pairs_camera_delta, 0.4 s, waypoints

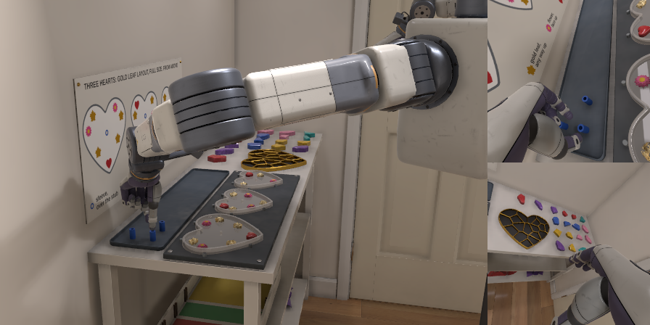R 425 -266 1521, 0 96 28, -69 -20 69, 96, tips 15 -12 123, 21 106 124, 4 106 125, -13 107 122, -28 104 102. L -203 125 1074, 0 96 27, 38 25 -89, 13, tips 15 -27 125, 15 -67 126, 6 -43 74, -10 -41 66, -22 -39 59. Base. Camera 456, 0 -96 -27

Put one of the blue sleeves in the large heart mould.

R: position x=+0 y=+0 z=+0 | L: position x=+4 y=+26 z=+9 rotation rx=+0.0 ry=-0.1 rz=+0.6 grip=+1 thumb thumb_x=+0 thumb_y=+0 thumb_z=+0 index index_x=+0 index_y=+0 index_z=+0 middle middle_x=+0 middle_y=+0 middle_z=-1 ring ring_x=+0 ring_y=+0 ring_z=+0 little little_x=+0 little_y=+0 little_z=+0 | base forward=+0 left=+0 turn_left=+0.0
